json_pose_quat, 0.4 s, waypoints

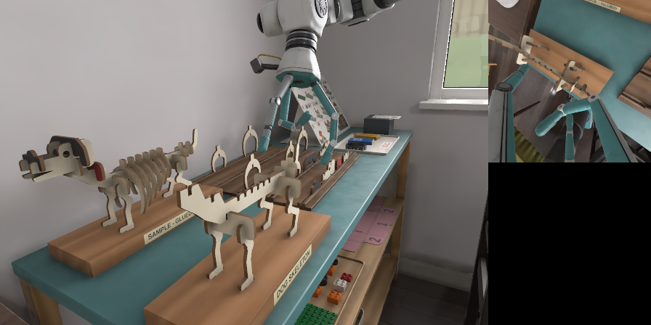R 419 -137 170, 14 37 -92, -51 -77 -39, 125, tips 0 -99 199, -38 -22 122, -55 32 199. Base. Camera 471 459 342, 6 -95 -29, -100 -4 -5
{"arm": {"position": [0.419, -0.137, 0.170], "rotation": [0.203, -0.940, 0.273, -0.016], "gripper": 0.125, "thumb": [0.000, -0.099, 0.199], "index": [-0.038, -0.022, 0.122], "middle": [-0.055, 0.032, 0.199]}, "base": [0.000, 0.000, 0.000]}

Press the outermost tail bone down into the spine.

{"arm": {"position": [0.415, -0.155, 0.174], "rotation": [0.069, -0.964, 0.258, -0.003]}}
